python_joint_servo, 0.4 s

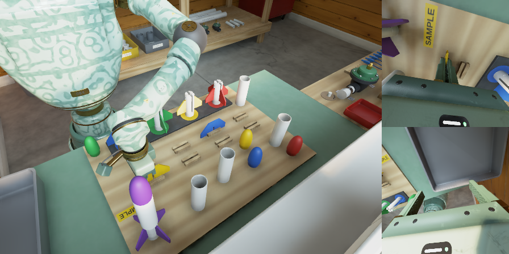R joints 115 51 -101 106 -114 108 -161, 478 -254 249, 0 0 -100, 0 -100 0, 110. L joints 88 20 -100 78 109 -89 4, 534 100 55, -1 0 -100, -99 -15 0, 3. Torso joints 305. Base. Camera 910 68 620, -63 30 -71, 43 90 1
right.servo_j([2.002, 0.897, -1.770, 1.848, -1.995, 1.880, -2.812])
right.gripper.move(0.110)
left.servo_j([1.533, 0.352, -1.748, 1.358, 1.907, -1.556, 0.076])
left.gripper.move(0.003)
torso.move(0.305)
base.move(0.000, 0.000, 0.000)

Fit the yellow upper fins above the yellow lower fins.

left.servo_j([1.563, 0.362, -1.742, 1.381, 1.938, -1.586, 0.093])
left.gripper.move(0.000)
